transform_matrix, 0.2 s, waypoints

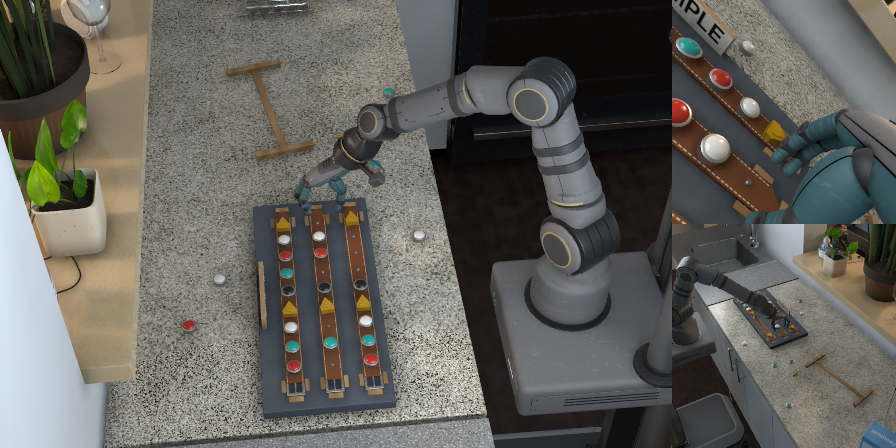R 473 -217 64, 0 -1 -100, 100 -4 0, 41, tips 13 13 104, 20 66 105, 5 66 105. Base. Camera 512 1194 1481, -3 -69 -72, -100 7 -3
matrix: 0.044 0.999 0.002 0.473 0.999 -0.044 -0.009 -0.217 -0.009 0.002 -1.000 0.064; gripper: 0.041; thumb: 0.013 0.013 0.104; index: 0.020 0.066 0.105; middle: 0.005 0.066 0.105
base: 0.000 0.000 0.000

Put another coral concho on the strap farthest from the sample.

matrix: -0.104 0.995 0.003 0.459 0.995 0.104 -0.008 -0.281 -0.009 0.002 -1.000 0.057; gripper: 0.043; thumb: 0.013 0.012 0.104; index: 0.020 0.067 0.105; middle: 0.005 0.068 0.105
